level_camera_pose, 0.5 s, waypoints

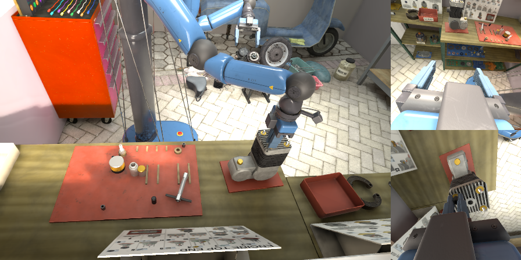R 300 564 498, 0 100 0, -2 0 100, 12. L 300 525 1113, -3 54 -84, -100 0 4, 94. Base. Camera 803, 6 72 69, 100 -8 0
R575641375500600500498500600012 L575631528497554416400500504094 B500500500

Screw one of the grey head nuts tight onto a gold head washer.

R575641375500600500544500590027
